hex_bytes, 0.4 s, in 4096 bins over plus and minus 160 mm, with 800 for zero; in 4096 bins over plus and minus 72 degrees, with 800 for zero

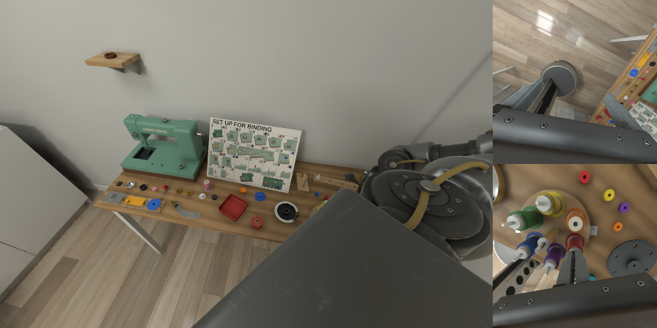R 403 650 340, 0 100 0, 83 0 56, 4. L -425 263 0, 0 100 0, -1 0 100, 110. Base. Camera 744, 0 73 68, 100 0 0

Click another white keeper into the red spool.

8018027DE800800800FFF800800800800800800000800800800
